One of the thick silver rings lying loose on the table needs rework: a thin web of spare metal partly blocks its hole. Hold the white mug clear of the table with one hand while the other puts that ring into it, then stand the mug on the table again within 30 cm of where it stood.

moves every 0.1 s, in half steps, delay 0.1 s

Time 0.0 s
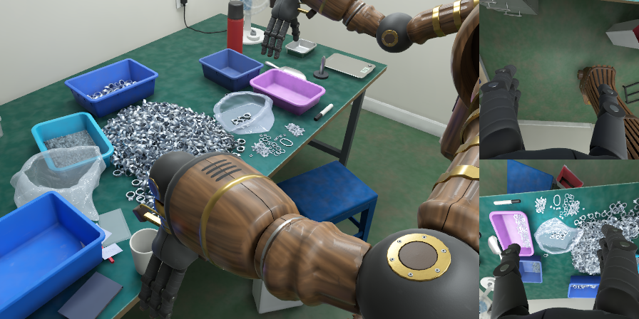C539 R540629555500600500440500420126t500425645i523574647m500574647r477574647e604598506 L483651357500600500560500580126t500576645i523426647m500426647r477426647e538567297

hold
Li500498499r500498499
Li500490495r500490495
Li500486493r500486493
Li500480489r500480489
Li500485491r500485491
Li500487491r500487491
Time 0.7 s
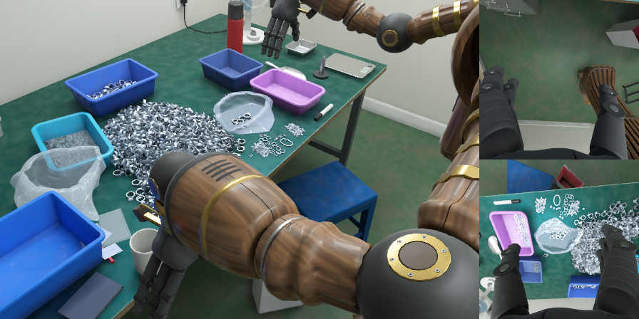C539 R540629555500600500440500420126t500425645i523574647m500574647r477574647e604598506 L483651357500600500560500580126t500576645i523408638m500426647r477408638e538567297

Li500491493r500491493
hold
hold
Ri500503499r500503499
Ri500511495r500511495
Ri500517491r500517491
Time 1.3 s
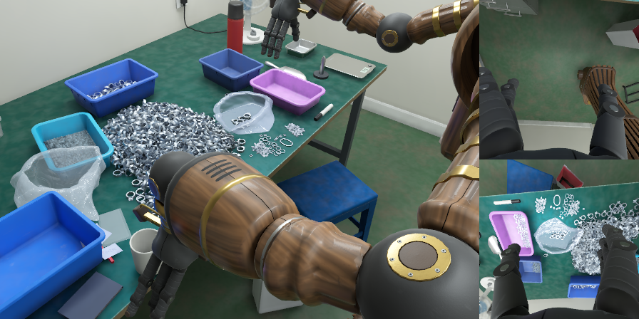C539 R540629555500600500440500420126t500425645i523574647m500574647r477574647e604598506 L483651357500600500560500580126t500576645i523398630m500426647r477398630e538567297

Ri500521487r500521487
Ri500516489r500516489
Ri500511492r500511492
Ri500507495r500507495
Ri500505496r500505496
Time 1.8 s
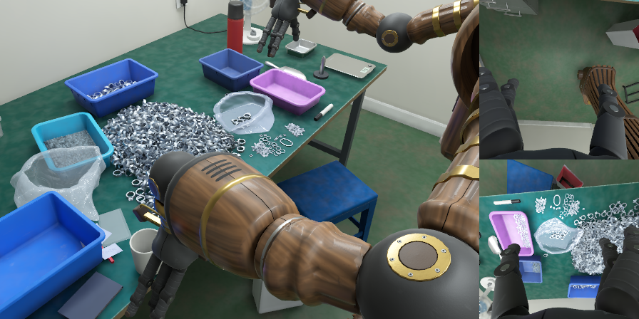C539 R540629555500600500440500420126t500424645i523599632m500574647r477599632e604598506 L483651357500600500560500580126t500576645i523398630m500426647r477398630e538567297

Rt500501500m500499500 Lt500499500m500501500
R496506491497500503500t500509500m500491500 L496498507502500501500t500491500m500509500
R488516478490502509500t500512500i500501499m500488500r500501499 L487496522507500504500t500488500m500512500
R478528462481502515500t500511500m500489500 L474494542512502505500t500489500m500511500
R470536446470504520500t500509499m500490499 L464494561514502507500t500491499m500511499
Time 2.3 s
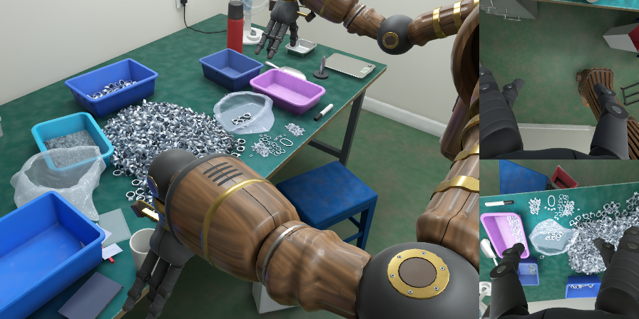C539 R538632552495600495439493421112t500434646i523600631m500563647r477600631e605599505 L481651360498600504561498579112t500566646i523398630m500436647r477398630e539571297

R465540435463508524500t500507499m500489499 L457494575517502508500t500493500m500511500
R464536431461510525500t500506500m500489500 L451494583517504508500t500494500m500511500
R466528430458510523500t500507500m500488500 L450492585517504508500t500494499m500512500
R469520429455512524500t500507500m500487500 L450492587515502509500t500493499m500512500
R474510432454514522500t500508500m500488500 L452494587513502509500t500492500m500512500
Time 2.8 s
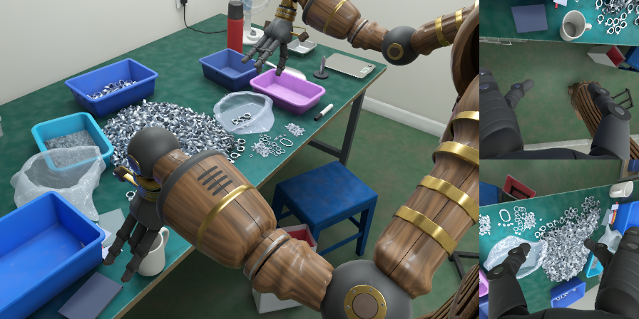C539 R527641532473588462439453436086t500443645i523600631m500547647r477600631e609606503 L468649382492598520563490577085t500556645i523398630m500453647r477398630e539602316

R478502438453514518500t500509500m500488500 L454494586512502507500t500492500m500512500
R481496441453514516500t500509500m500488500 L455492588512502507500t500491500m500512500
R484492446452514514500t500509500m500495500 L455494588510502508500t500491500m500511500
R486484454454514514500t500509500m500495500 L455494588508500508500t500491500m500505500
R489480459454516512500t500509500 L457494590506500509500t500491500m500504500
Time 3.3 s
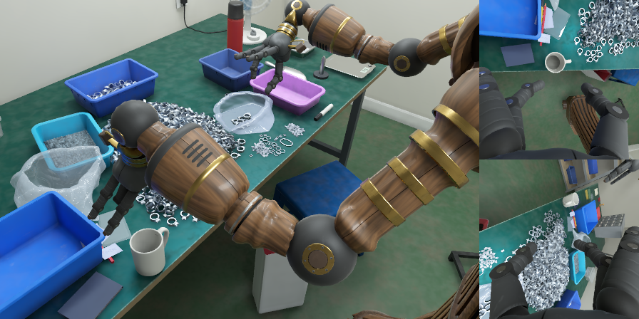C539 R521640515453559434443423472059t500455645i523600631m500532647r477600631e615612501 L454647408487594530566485574057t500545645i523398630m500470647r477398630e534614345

R493476465451516511500t500511500 L459494591504500509500t500489500
R495474472451514509500t500504500 L459494591505498511500t500488500
R497472480453512508500t500505499i500501499m500490498r500501499 L459492591505498513500t500498499i500499499m500505499r500499499
R500470485453512508500i500502498m500499500r500502498 L461494591504498514500t500492498i500501501m500515496r500501501
R502470491450512507500t500505499m500502500 L461494591500496515500t500498500i500499499m500501500r500499499
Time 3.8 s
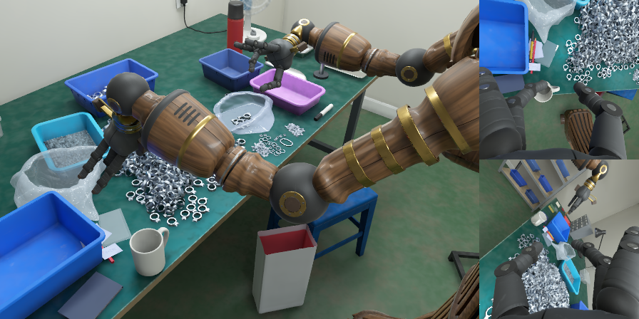C539 R518632507439520423449416518043t500464645i523600632m500525646r477600632e620618498 L443646434479591535567487573041t500534645i523399630m500475646r477399630e529612372

R504470499450512505500t500504500i500504497r500504497 L464492592500496516500t500490499i500501500m500509498r500501500
R507472504453512504500 L469490589500496516500t500498501i500498498m500492502r500498498
R508476506459510502500i500502498r500502498 L474490577498496517500i500497497r500497497
R508480506468506502500 L480490559500496515500i500497498r500497498
R505486505480504503500 L487492538501498512500i500496496r500496496
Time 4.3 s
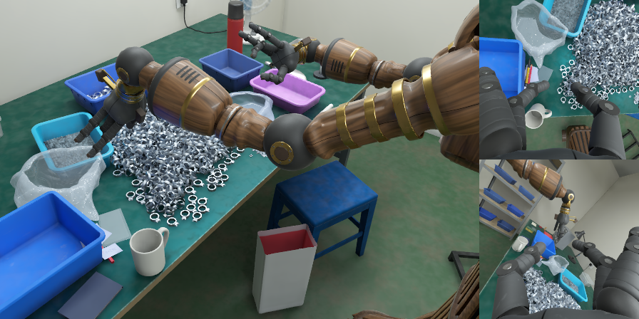C539 R520623508431486429455431557043t500469645i523602629m500529646r477602629e626623495 L434643458466588534566497575036t500528645i523400632m500475646r477400632e527604394

R503494503488502501500 L493496520500500508500i500497497r500497497
Li500498498r500498498
L500500500
hold
hold
hold
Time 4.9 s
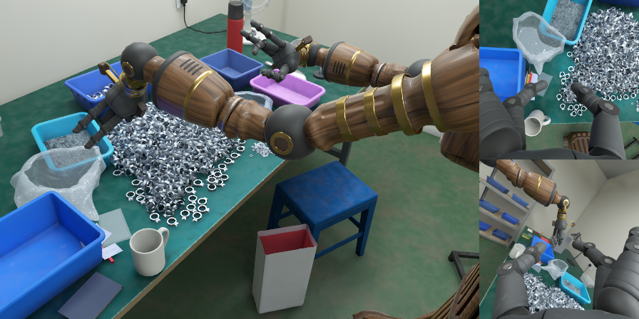C539 R520622508431480431457435562043t500469645i523602629m500529646r477602629e627624495 L432643462462586533566500575038t500529645i523397629m500473647r477397629e528602398

hold
R501496498
L500498500
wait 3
R500502500 L502500499
R500508500e500508500 L502506499e500508500
